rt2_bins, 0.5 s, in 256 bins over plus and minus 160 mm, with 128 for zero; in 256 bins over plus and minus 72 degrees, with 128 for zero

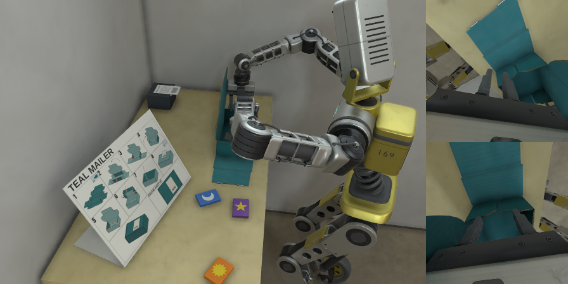R 515 -165 83, -3 8 -100, -94 -33 0, 66. L 385 103 112, 3 -22 -98, 89 -44 13, 22. Base. Camera 23 1106 960, 35 -71 -62, -90 -44 0

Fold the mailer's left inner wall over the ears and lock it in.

0 128 128 128 128 128 128 102 132 191 100 147 126 73 203 128 128 128
